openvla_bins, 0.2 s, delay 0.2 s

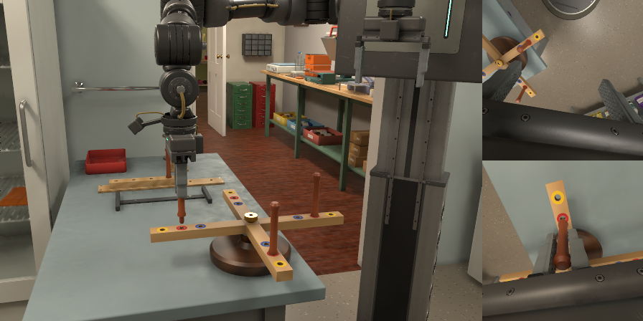R -123 59 916, -1 96 27, -25 -27 93, 18. L 299 -165 910, -1 96 27, 87 15 -47, 110. Base. Camera 1300, 1 -96 -27

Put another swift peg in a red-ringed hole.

128 132 128 128 128 128 0 128 128 128 128 128 128 255 128 128 128
